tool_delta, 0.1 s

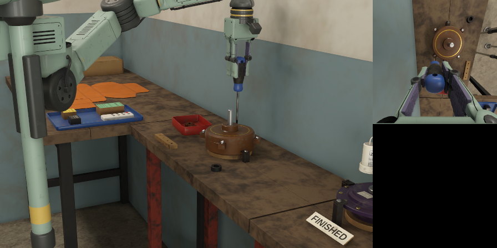R 152 257 1420, -1 100 2, -90 0 -44, 31. Base. Camera 1282, 0 28 96, 100 0 0

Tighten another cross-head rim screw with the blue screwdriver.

R499499499500501443491
